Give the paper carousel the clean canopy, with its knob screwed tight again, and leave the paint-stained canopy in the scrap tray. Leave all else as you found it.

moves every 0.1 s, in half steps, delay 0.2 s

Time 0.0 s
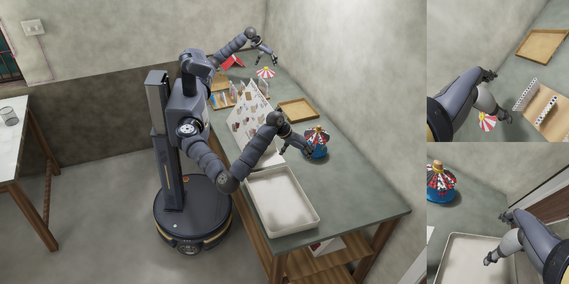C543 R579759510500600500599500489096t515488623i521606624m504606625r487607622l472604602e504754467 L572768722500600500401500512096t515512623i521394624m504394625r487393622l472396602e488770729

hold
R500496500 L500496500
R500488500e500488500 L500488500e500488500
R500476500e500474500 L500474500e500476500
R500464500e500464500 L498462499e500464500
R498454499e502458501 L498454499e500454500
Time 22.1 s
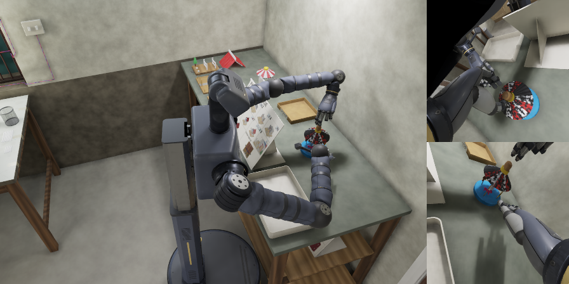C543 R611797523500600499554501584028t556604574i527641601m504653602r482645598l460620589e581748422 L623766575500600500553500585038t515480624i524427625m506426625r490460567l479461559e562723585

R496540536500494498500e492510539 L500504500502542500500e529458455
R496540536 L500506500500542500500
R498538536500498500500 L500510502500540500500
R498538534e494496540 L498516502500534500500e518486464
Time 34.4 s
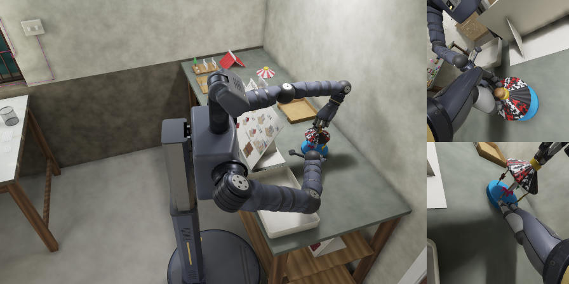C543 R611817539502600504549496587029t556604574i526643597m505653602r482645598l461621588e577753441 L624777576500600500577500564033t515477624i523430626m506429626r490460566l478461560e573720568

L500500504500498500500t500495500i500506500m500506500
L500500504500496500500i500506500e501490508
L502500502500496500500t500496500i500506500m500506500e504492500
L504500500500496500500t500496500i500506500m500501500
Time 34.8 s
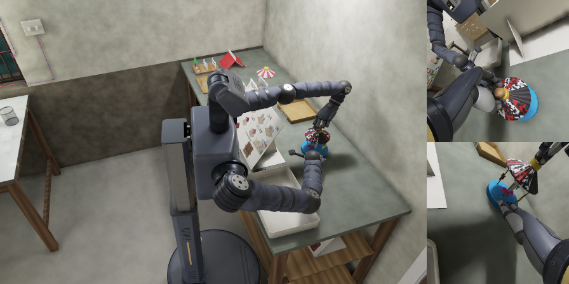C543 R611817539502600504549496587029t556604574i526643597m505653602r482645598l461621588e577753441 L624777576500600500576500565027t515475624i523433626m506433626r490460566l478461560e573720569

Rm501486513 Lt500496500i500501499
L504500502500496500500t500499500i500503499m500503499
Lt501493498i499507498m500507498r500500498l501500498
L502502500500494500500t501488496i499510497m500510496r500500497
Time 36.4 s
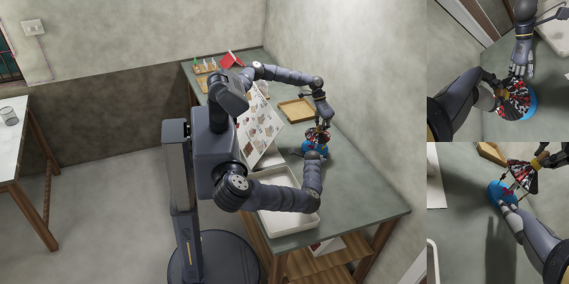C543 R611817539502600504549496587029t556604574i526643597m504654602r482645598l461621588e577752441 L624776576499600501447498585017t515469624i524438626m506436625r490459557l479459552e539711606

L502502502500436500500
L502502502500438500500m499510496r500499499
L500502502502440500500e494490501
L500502502502440500500e496512504
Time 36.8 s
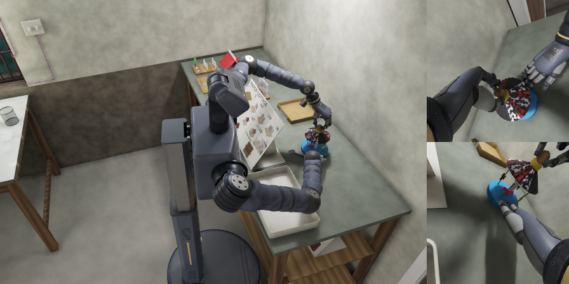C543 R611817539502600504549496587029t556604574i526643597m505654602r482645598l461621588e577752441 L624776575499600500410499544017t515469624i524438626m506437625r490458557l478459551e531705609

L502504504500438500500e502524502
L502502504500426500500e510532499
L502502502502414500500
L502502502502404500500
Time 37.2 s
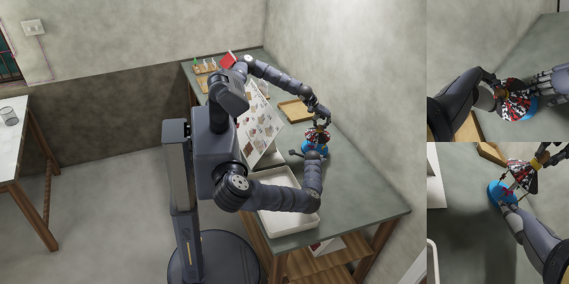C543 R611817539502600504549496587029t556604574i526643597m505654602r482645598l461621588e577752441 L624776575499600500400499502017t515469624i524438626m505437625r490458556l478458551e531706610

L502502502500400500500i498511496m500508497r500499500
L502502502500400500500
Rm500484514 L502502502502400500500e576500448
L502502502502398500500e577494440
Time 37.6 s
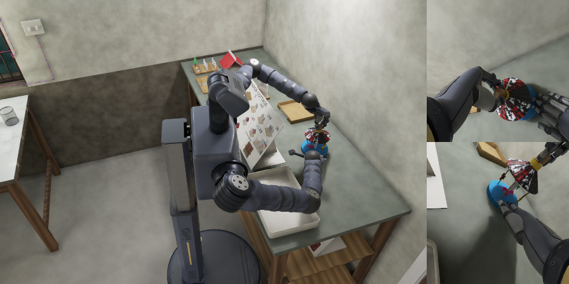C543 R611817539502600504549496587029t556604574i526643597m505654602r482645598l461621588e577752441 L624776575500600500421500439017t515470624i524438626m505437625r490457556l478458551e540709605

L502502502502398500500e571496437
L502502502502400502500
Rm501484515 L502502502500400502500
L502502500500400500500e551514439
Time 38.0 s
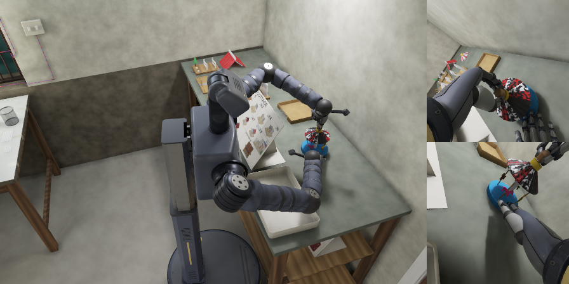C543 R611817539502600504549496587029t556604574i526643597m504653602r482645598l460621588e577752441 L624776575500600500483500401017t515470624i524439625m505438625r490457556l478458551e555708594

R499516492 L502502500502400500500e547490433
L502502500502400500500e543488432
L502502500500402500500e536504439
L504500500500418500500
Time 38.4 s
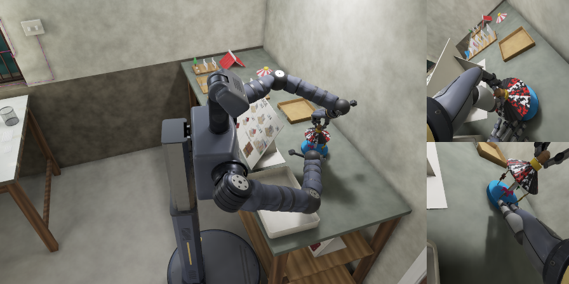C543 R611817539502600504549496587029t556604574i526643597m505653602r482645598l460621588e577753441 L624776576499600500555500416017t515470624i524439625m505437625r490457556l478458551e566710580

L504502500500438500500
L502502502500464500500
Rm500485515 L502502500500486500500
hold
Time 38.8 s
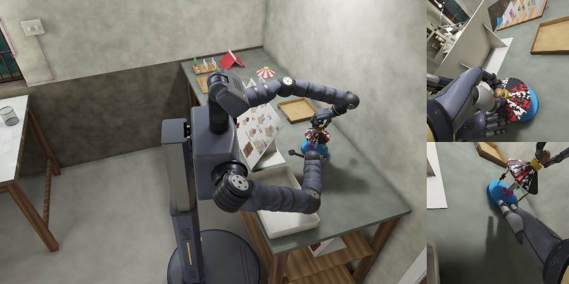C543 R611817539503600504549495587029t556604574i526643597m505653602r482645598l460621588e577753441 L624776575499600500593501463017t515470624i524439625m505437625r490457556l478458551e572713570

hold
Rm500484514 L502502502500502500500t503485495i498509497m500507497
Rm500483515 L502502502500504500500t501494498i499504499m500503499
R499516494m500484514 L504502500t500501500i500499500m500499500
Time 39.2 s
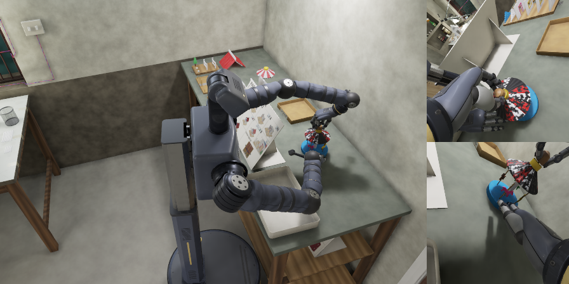C543 R611817539503600504549495587029t556604574i526643597m504653602r482645598l460621588e577753440 L624776575499600500595501469017t515470624i524439625m505437625r490457556l478458551e573714569

Rm500485513 L504502498500506500500t500502500i500498500m500498500
L502504498500524500500t500503500i500497500m500497500
Rm501486513 L502502500498546500500t500504500i500497500m500496500
L502502502500574500500t500505500i499493499m500494499r500502503l500501501
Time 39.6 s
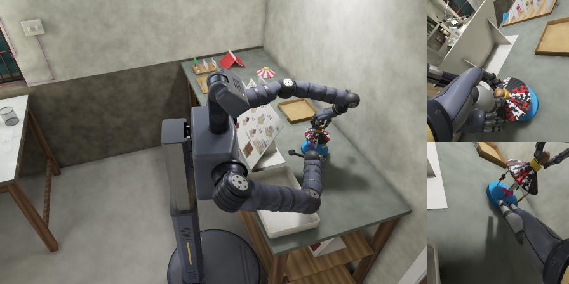C543 R611817539503600504549495587029t556604574i526643597m504653603r482645598l460621587e577753441 L625776575500600501594501466020t515471624i525436626m505435626r490457556l478458551e572713569

L502500502500596500500r500503504l501502505e471456545
L500502502500606502500i499496500m501498500r500502507l500501504
L500502502500606502500l500501503
L500502500500606500500r500500504l500500502
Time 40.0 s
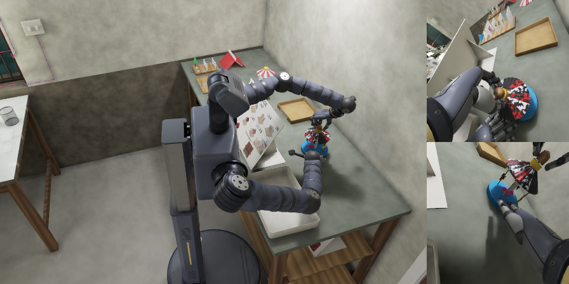C543 R611817539503600504549495587029t556604574i526643597m505653602r482645598l460621587e577753441 L625777575500600500565500424031t515476624i524430625m505430625r490459559l478460553e568707577

L500502500498608500500e445474561
L500502500498608502500r500500502l501500502
L500502500500606502500
L500502500500606502500l500500502
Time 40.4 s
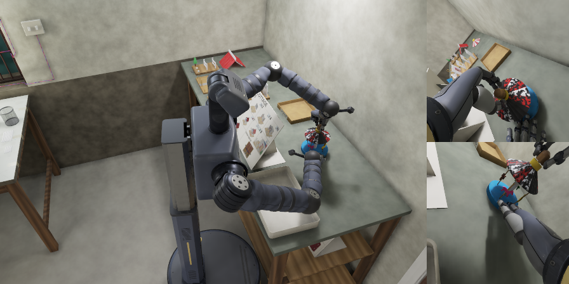C543 R611817539503600504549495587029t556604574i526643597m504653602r482645598l460621587e577753441 L625777575500600500491500400033t515477624i523429625m506429625r490460564l478460557e558701589

L500502502498606500500r500500501
L502502502498606500500
L502502502498602500500
L502502502498588500500
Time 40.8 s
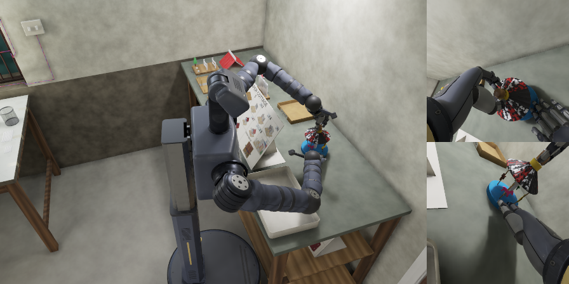C543 R611817539503600504549495587029t556604574i526643597m504653602r482645598l460621587e577753441 L624777575499600501423500437033t515477624i523429625m506429625r490460566l478460559e542701603

L504502504498574500500
L504502504498568502500
L504502502498566502500
L504502502500564500500
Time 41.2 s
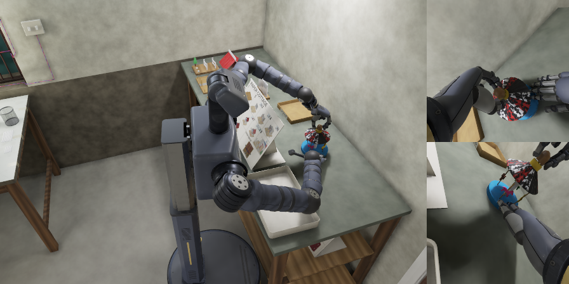C543 R611817539503600504549495587029t556604574i526643597m504653602r482645598l460621587e577753441 L624777575499600501400499498033t515477624i523429625m506429625r490460566l478460559e531704609

L504502502500564500500e502536502
L502502502500568500500e508552501
Re499496512 L502502502498576500500e519558492
L502502500498582500500e534556481
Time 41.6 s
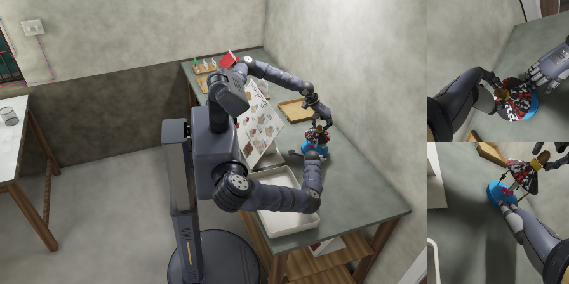C543 R611817539503600504549495587029t556604574i526643597m504653602r482645598l460621587e577753441 L624776575499600501410499544033t515477624i523429625m506429625r490460566l478460559e531708610

L502502500498590500500
L504502500500602500500
L504500500500608500500
L504500500500608500500e603504418
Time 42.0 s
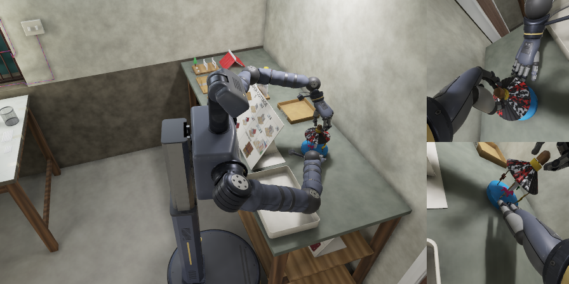C543 R611817539503600504549495587029t556604574i526643597m504653602r482645598l460621587e577752441 L624777576499600500450499587033t515477624i523429625m506429625r490460566l478460559e538720606

L504502500500608500500e603490402
L504500500502608500500
L504498500502594500500
L504498500502572502500
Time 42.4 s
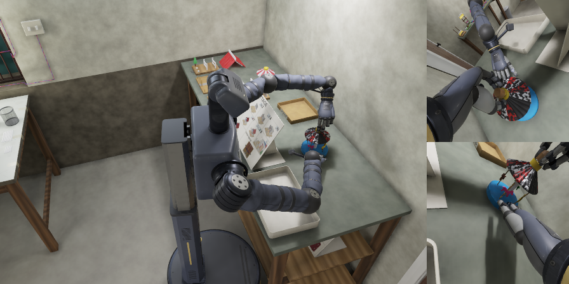C543 R611817539503600504549495587029t556604574i526643597m504653602r482645598l460621587e577752441 L624777576500600499527501596033t515477624i523429625m506429625r490460566l478460559e558721590

L502498502504542502500
L502498504504518500500
hold
hold
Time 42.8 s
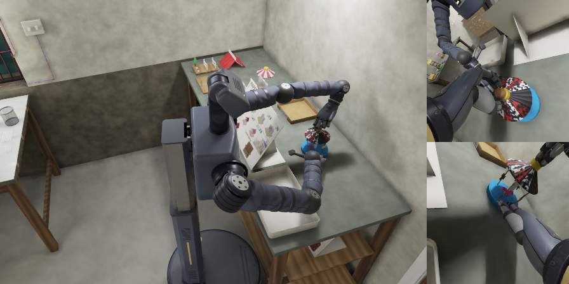C543 R611817539503600504549495587029t556604574i526643597m505653602r482645598l460621587e577753441 L624777575499600499572502570033t515477624i523429625m506429625r490460566l478460559e572721570

Rm501486514
L504500500
Lt500496500i500505500m500505500
Rm501487513 L504500502502498500500
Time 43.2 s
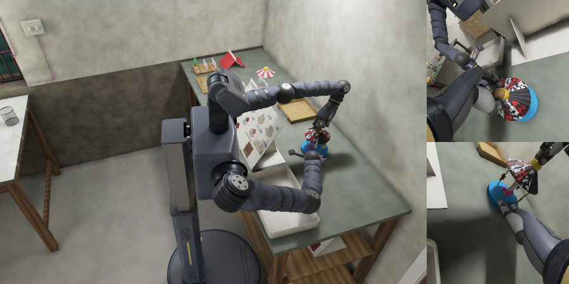C543 R611817539503600504549495587029t556604574i526643597m504653602r482645598l460621587e577752441 L624777576500600500573501568033t515477624i523429625m506429625r490460566l478460559e572721570

Rm500486513 L504502504500496500500t500496500i500505500m500505500
L504502504500496500500t500497500i500505500m500505500
Lt500497500i500505500m500501500
L504500502500498500500t500497501i500501500
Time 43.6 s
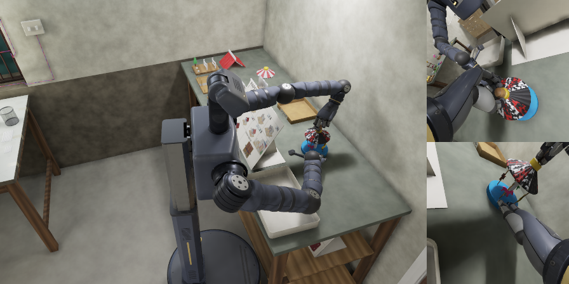C543 R611817539503600504549495587029t556604574i526643597m505654602r482645598l460621587e577753440 L625776576500600500572500569025t515473624i523434625m506434625r490460566l478460559e572721569

L504502502500496500500t500496500
L502502502500496500500t500496500
L502502502500490500500t500498499i500503499m500502499e490492523
L502502502500472500500t501492498i499507498m500505498r500500499e479488544
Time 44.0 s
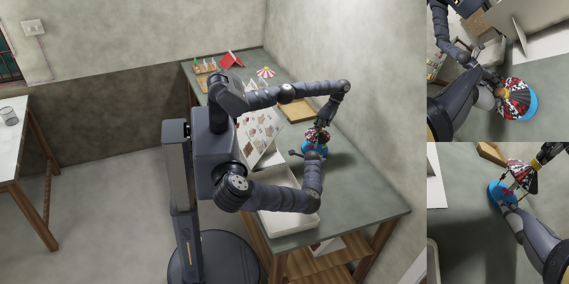C543 R611817539503600504549495587029t556604574i526643597m504654602r482645598l460622587e577753441 L625776576500600500571500571021t515470625i524434626m506434626r490460566l478460559e573721569

L502502502500448500500t502485495i499510497m500509496r500500497l501500498
L502502504500422500500t502481494i498511497m499510496
L502502504500402498500r500500497l501499497
Rm501486512 L500502502500392498500r500500497e394490612
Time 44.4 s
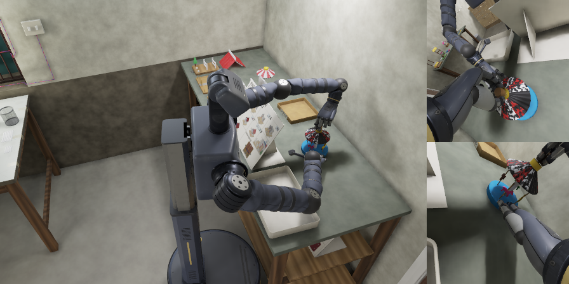C543 R611817539503600504549495587029t556604574i526643597m504653602r482645598l460622587e577752441 L625776576499600501555500584018t514469624i524436625m507435625r490460565l478460559e567719579

L502502502498392498500t503483494i498511497r500500497l500500498
L502502500498392498500m500508497r500500497l500500498
Rm501485514 L504502500500394498500e409478559
Rm501485514 L502502500500406498500r500499497l500499498
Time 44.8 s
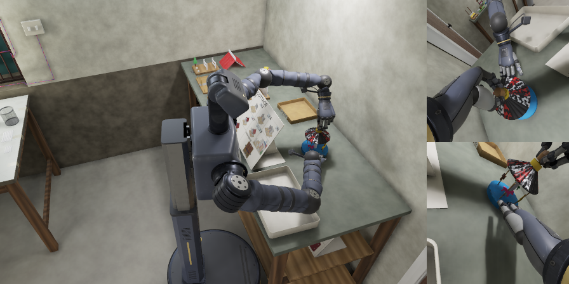C543 R611817539503600504549495587029t556604574i526643597m504653601r482645598l460622587e577753441 L624776576499600501483499599017t514468624i524436625m506436625r490460561l479460555e548717600

L502502502500418498500e451468523
Rm501484514 L504502502500424500500
L504502502500428500500r500499498l500499498
Rm501484515l500501499 L504502500500430500500
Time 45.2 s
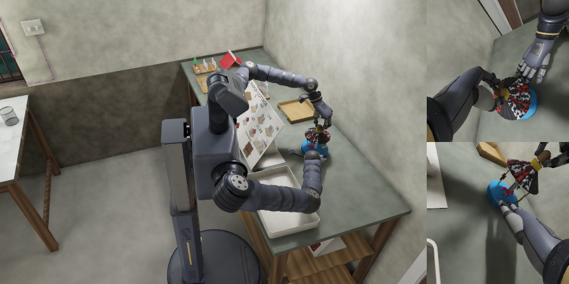C543 R611817539502600504549496587029t556604574i526643597m504653601r482645598l460622587e577752441 L624776576499600501424499565017t515468624i524436626m506436625r490459558l479459553e533712609

Rl500500499 L504504502500430500500
L504504502500428500500m500507498r499499499e504502498
Rl500501498 L504502502500424498500
Rm501485515 L504502502500416498500
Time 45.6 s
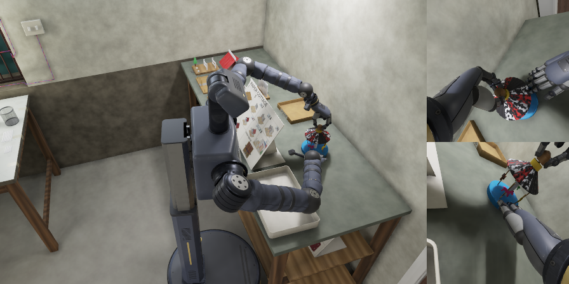C543 R611817539502600504549496587029t556604574i526643597m504653602r482645598l460622587e577752441 L624776576499600500402499519017t515468624i524436626m506436625r490458556l478458551e530708610

L506502503502404500500
L506502503502394500500
Rm501486514 L506502503500392500500e579496452
Rm501487513 L506502503500392500500
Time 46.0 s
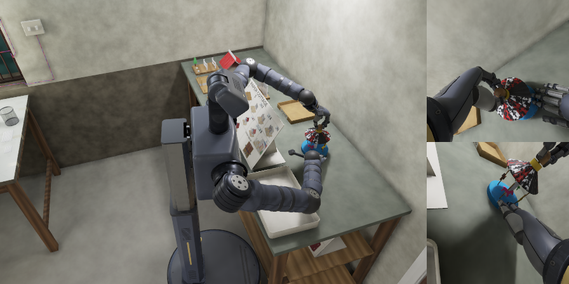C543 R611817539503600504549496587029t556604574i526643597m504654602r482645598l460623585e577752441 L624776575499600500409500459017t515468624i524436626m506437625r490458556l478458551e536709608

L504502504502392500500e581498436
Rm501486513 L504502502502392500500
L504502502500390500500
Rm501486513 L504502504500390502500e557518436
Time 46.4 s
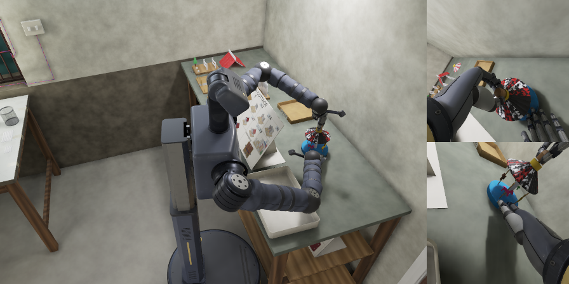C543 R611817539503600504549495587029t556604574i526643597m505654602r482645598l460623585e577752441 L624776575500600500465500406017t514469624i524437625m506437625r490458556l478458551e552709597

Rm500486513 L502504504500392502500e556502429
Rm500485514 L502504502500392502500e552488425
L502502502500392500500e546492428
Rm500484514 L502502502498402498500
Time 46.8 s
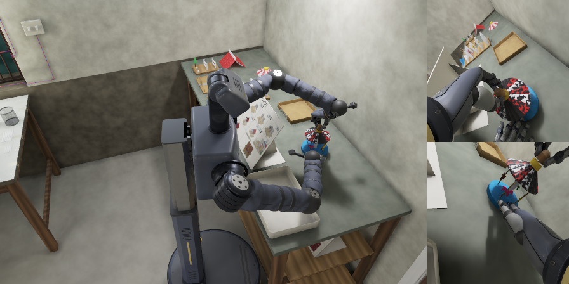C543 R611817539502600504549496587029t556604574i526643597m505654601r482645598l460623585e577752441 L625776575500600501543501410017t514469624i524438625m506437625r490458556l478458551e565711583

L502502502498422498500t505480494r500499500
L502502502498450500500
Rm500484514 L502502502500476500500
Rm500484515 L502502502500494500500
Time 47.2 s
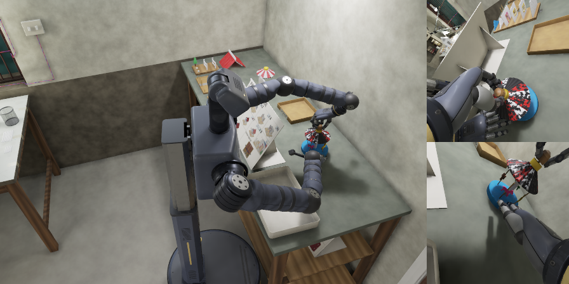C543 R611817539502600504549496587029t556604574i526643597m505653602r482645598l460623585e577752441 L625776576500600501591500459017t514469624i524438625m506437625r490457556l478458551e572713571

Rm499485514
Rm499484515
Lt502489497i499505498m500503499
Rm500484515 L502502502500502500500t500499500i500501500m500501500
L502502502500504500500t500501500i500499500m500499500
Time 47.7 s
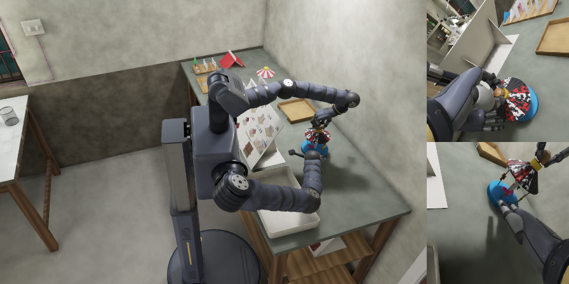C543 R611817539502600504549496587029t556604574i526643597m504653602r482645598l460623585e577752441 L625776576500600501595500468017t514469624i524437625m506437625r490457556l478458551e573714569

Lt500502500i500497500m500497500
L504504500500512500500t500503500i500496500m500496500
L504504500500532500500t501506500i500493500m500493500r500501502l500501501e493482511
L502502500500558500500i500495500m500495500r500502503l500502503
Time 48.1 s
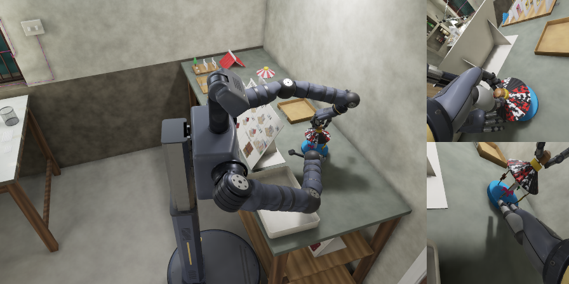C543 R611817539502600504549496587029t556604574i526643597m504653602r482645598l460623585e577752441 L625776576500600501594500466022t514472624i524435625m506434625r490457556l478458551e572714570

L500500500500584502500m501498500r500502507l501502506
L502500500498600502500l500501504e469462549
L502500500498606502500r500500503l500500502
L500500500500606500500r500500502l500500502e454460558
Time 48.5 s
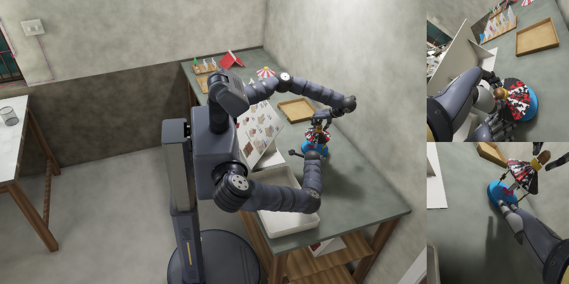C543 R611817539503600504549495587029t556604574i526643597m504653602r482645598l460623585e577752441 L625776576500600501567501425033t515477624i524429626m506429625r490459561l478460555e569709575

L500502500500606500500r500500502
L500502500498606502500r500500502
L500502500498606502500r500500502l501500501e435486564
L500502500498608500500
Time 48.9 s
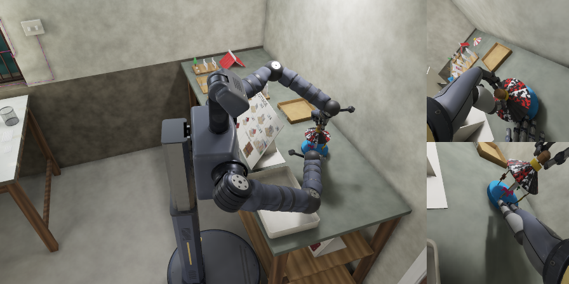C543 R611817539503600504549495587029t556604574i526643597m504653602r482645598l460623585e577752441 L625776576500600501494501400033t515477624i524429626m507430625r490459564l478460558e560701587

L500502500500608500500r500501501e419516568
Rm501485514 L500502502500606500500l500501501
L502502502498602500500
L502502502498596500500
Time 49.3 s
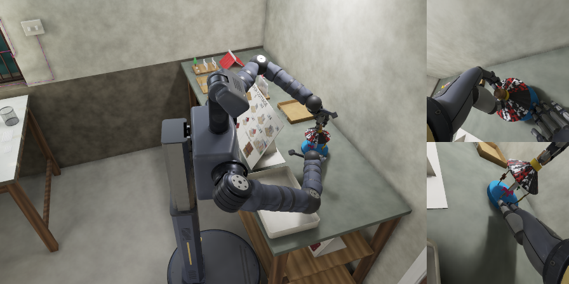C543 R611817539503600504549495587029t556604574i526643597m504653602r482645598l460623585e577752441 L625776575499600501424500435033t515477624i524429626m507430625r490460566l479460559e545701601

L502502502498582500500e458502522
L504502504498572502500
L504502502500566502500
L504502502500564500500
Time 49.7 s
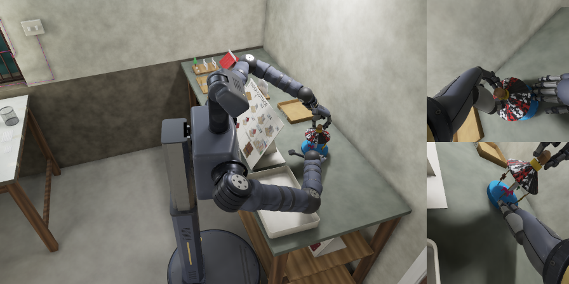C543 R611817539503600504549495587029t556604574i526643597m505653602r482645598l460623585e577752441 L624776575500600500400500496033t515477624i524429626m507430625r490460566l478461559e532704609

L502502502500564500500e500532504
L502502504498564500500e504542502
Rm500485515e499498512 L502502502498570500500e512552497
Re499496510 L504500500500578500500e527554489
